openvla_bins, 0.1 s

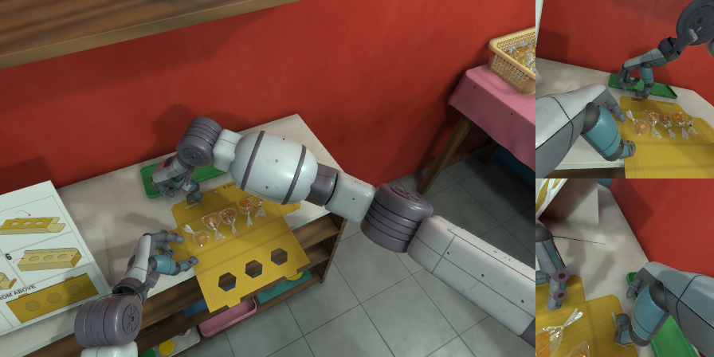R -235 51 906, 12 61 78, -94 -18 28, 23, tips 24 28 133, 25 88 135, 8 54 93. L -205 176 805, 58 7 81, 59 64 -49, 29, tips 21 -24 153, 22 -92 155, 9 -55 93. Base. Camera 782, -1 -59 -81

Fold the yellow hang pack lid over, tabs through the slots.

128 128 128 128 128 128 50 128 128 128 128 128 128 128 128 128 128 128 128 128 128 128 62 128 128 128 128 128 128 128 128 128 128 128 128
